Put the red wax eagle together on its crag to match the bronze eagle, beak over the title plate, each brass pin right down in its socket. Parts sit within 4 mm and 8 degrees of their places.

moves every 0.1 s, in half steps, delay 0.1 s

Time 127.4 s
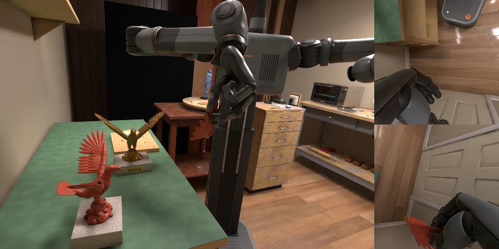C517 R519525353443571459581541458000t517538623i524553624m506551624r486542556e461487441 L640542365557563448569428489040t517482623i526425624m506425625r487460566e687476447

L497500500
L497500500
hold
hold
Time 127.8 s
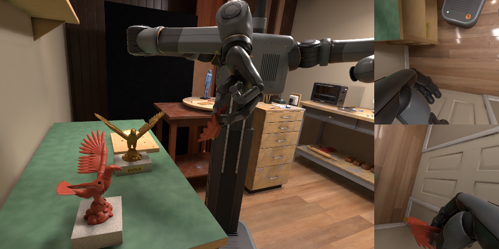C517 R521525352444571458582541459000t517538623i524553624m506551624r486542556e462487440 L641542366558563449569428490040t517482623i526425624m506425625r487460566e688476449

hold
R490504497502502501500 L488506503498500503500
R476510495504506505500 L472512507496500509500
R460520490507512508500 L452518511494498515500
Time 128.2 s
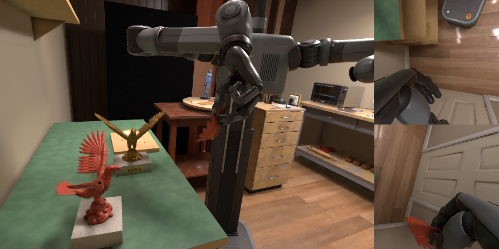C517 R521525352443571458581541459000t517538623i524553624m506551624r486542556e462487440 L640543366558563448570429491040t517482623i526425624m506425625r487460566e688476448

R446526484508516509500 L432526516490498520500
R432532481510518510500 L420534520486498525500
R421538478512522514500 L411538521485498529500
R417540477514524515500 L406540521485498529500
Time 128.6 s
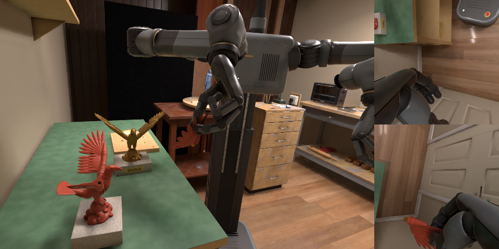C517 R509531349434569470573549453000t517538623i524553624m506551624r486542556e462488439 L626549369549567444579439497040t517482623i526425624m506425625r487460566e688481447

R417540477514524515500 L406540521485498529500
R417540477512522514500 L405540523485498529500
R417540477512522514500 L405540523484498531500
R415538476511524516500 L407542523483498529500
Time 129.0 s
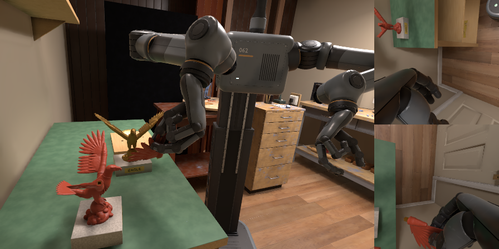C517 R490540345423563490558562447000t517538623i524553624m506551624r486542556e465490436 L605557374535570438591458504040t517482623i526425624m506425625r487460566e685493445

R417538477511522516500 L407542523483498529500e471584498
R421538478512520514500 L406542521484498531500e464592505
R426536479510520513500 L409540521485498529500
R438530486509516512500 L417536520486500525500
